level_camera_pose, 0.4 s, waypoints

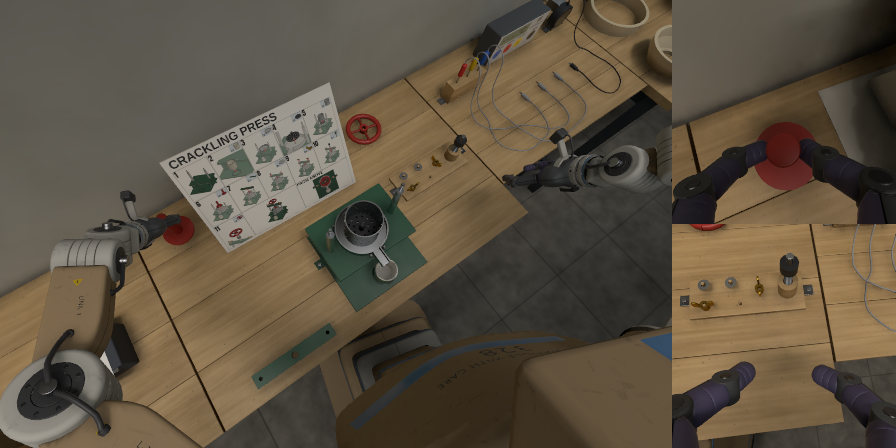R 440 654 363, -22 87 45, 90 0 43, 44, tips 0 -31 146, 0 30 147. L -416 732 270, -13 84 53, 97 0 24, 19, tips 0 18 145, 0 -18 146. Base. Camera 855, 1 94 34, 100 -1 0
R610663341478587545590500543044t500500500i500500500 L396683317487584553597500524019t500500500i500500500 B500500500

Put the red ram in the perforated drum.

Ri500501500 L413666302489585551599502517004t500476488i500538479
